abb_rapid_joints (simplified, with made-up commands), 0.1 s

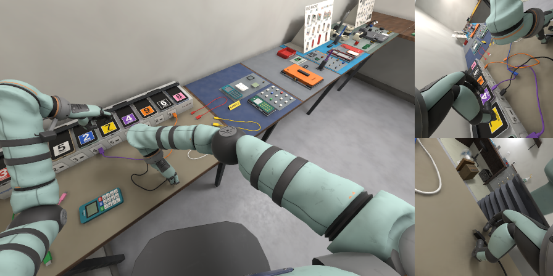R joints 84 -7 -84 44 146 -128 -107, 373 90 764, -7 9 -99, -78 -63 0, 12, tips 14 22 90, 15 57 92, 5 36 62. L joints 38 29 14 103 97 -128 3, 534 294 925, 15 10 -98, -56 83 0, 12, tips 14 -22 90, 14 -57 92, 5 -36 62. Torso joints 217. Base. Head -9 46. Camera 153 -10 1329, 57 -10 -82, -15 -99 3
T_ROB_R: MoveAbsJ [83.8,-6.9,-84.1,44.1,146.4,-127.9,-107.0], v10, fine, tool0;
T_ROB_R: g_MoveTo 12.1;
T_ROB_R: Set_thumb [14.1,21.8,90.2];
T_ROB_R: Set_index [14.6,56.6,91.6];
T_ROB_R: Set_middle [5.5,36.4,62.0];
T_ROB_L: MoveAbsJ [38.2,28.7,14.0,102.7,97.1,-128.5,2.8], v10, fine, tool0;
T_ROB_L: g_MoveTo 12.1;
T_ROB_L: Set_thumb [14.0,-22.0,90.2];
T_ROB_L: Set_index [14.2,-56.9,91.7];
T_ROB_L: Set_middle [5.4,-36.5,62.2];
Set_torso [217.0];
Set_base [0.0,0.0,0.0];
Set_head [-8.5,45.7];

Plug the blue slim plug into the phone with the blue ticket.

T_ROB_R: MoveAbsJ [85.2,-6.1,-83.8,46.1,148.3,-128.7,-104.9], v80, fine, tool0;
T_ROB_R: g_MoveTo 11.9;
T_ROB_R: Set_thumb [14.0,21.5,90.1];
T_ROB_R: Set_index [14.3,57.3,91.4];
T_ROB_R: Set_middle [5.5,36.4,61.6];
T_ROB_L: g_MoveTo 11.8;
T_ROB_L: Set_thumb [13.9,-21.8,90.3];
T_ROB_L: Set_index [13.8,-57.0,91.7];
T_ROB_L: Set_middle [5.4,-36.7,62.2];
